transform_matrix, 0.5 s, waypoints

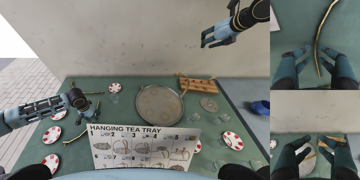R 580 -332 409, 64 0 -76, 0 -100 0, 20, tips 19 -18 131, 19 18 131, -19 18 131, -19 -18 131. L 377 263 38, -1 0 -100, 19 98 0, 21, tips 19 19 131, 19 -19 131, -19 -19 131, -19 18 131. Base. Head 0 52. Camera 128 0 635, 61 0 -79, 0 -100 0
right matrix: 0.765 0.000 0.644 0.580 -0.003 -1.000 0.003 -0.332 0.644 -0.005 -0.765 0.409; gripper: 0.020; thumb: 0.019 -0.018 0.131; index: 0.019 0.018 0.131; middle: -0.019 0.018 0.131; ring: -0.019 -0.018 0.131
left matrix: -0.982 0.191 -0.005 0.377 0.191 0.982 0.004 0.263 0.006 0.003 -1.000 0.038; gripper: 0.021; thumb: 0.019 0.019 0.131; index: 0.019 -0.019 0.131; middle: -0.019 -0.019 0.131; ring: -0.019 0.018 0.131
base: 0.000 0.000 0.000
head: -0.001 0.909

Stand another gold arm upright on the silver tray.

right matrix: 0.765 0.000 0.644 0.580 -0.003 -1.000 0.003 -0.331 0.644 -0.004 -0.765 0.409; ring: -0.019 -0.019 0.132
left matrix: -0.981 0.192 -0.003 0.377 0.192 0.981 0.005 0.263 0.004 0.004 -1.000 0.017; gripper: 0.022; ring: -0.019 0.019 0.131
